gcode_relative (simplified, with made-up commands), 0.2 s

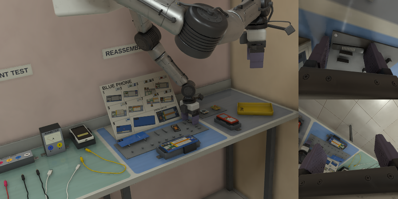R 508 3 442, 0 0 -100, 0 -100 0, 94. L 242 436 16, 0 0 -100, 73 -68 0, 68. Camera 398 -1025 721, -23 90 -36, 97 20 -10

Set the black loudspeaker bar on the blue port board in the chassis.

T2 G91 G1 X0.0 Y0.0 Z0.0 A0.0 B0.0 C0.0 S55.3
